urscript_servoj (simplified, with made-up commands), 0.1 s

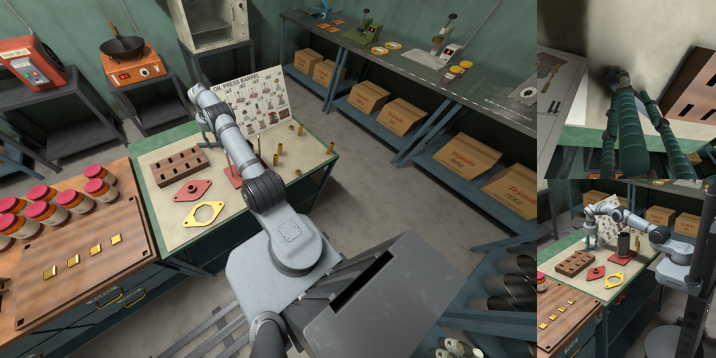R joints 0 3 71 38 -23 80 97, 750 -25 28, 6 -1 -100, -85 53 -6, 57. Torso joints 725. Base. Camera -1 129 746, 46 -31 -83, -56 -83 0
servoj([-0.0019, 0.0461, 1.2371, 0.6552, -0.4076, 1.4045, 1.6853])
rq_move(141)
set_torso([0.725])
set_base([0.000, 0.000, 0.0000])

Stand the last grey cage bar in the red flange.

servoj([-0.0036, 0.0484, 1.2333, 0.6638, -0.4037, 1.3963, 1.6881])
rq_move(142)
set_base([0.000, 0.000, 0.0002])
